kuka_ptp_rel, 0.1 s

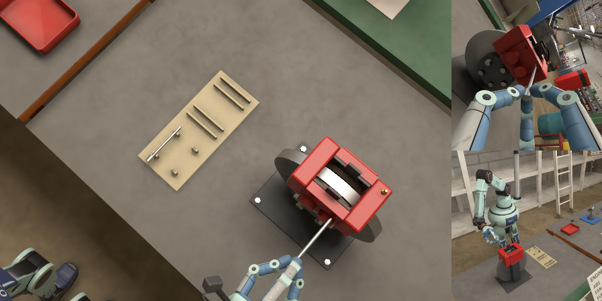R joints 59 47 110 -62 -69 80, 476 -408 1017, 97 -3 -23, 9 -87 49, 6, tips 0 -11 146, 11 7 146, -8 5 145. Torso joints 322. Base. Camera 402 -332 1837, 18 15 -97, 64 -77 0

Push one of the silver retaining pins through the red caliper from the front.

PTP_REL {A1 -0.27, A2 0.19, A3 -0.46, A4 0.17, A5 0.22, A6 0.20}
GRIP(0.0)
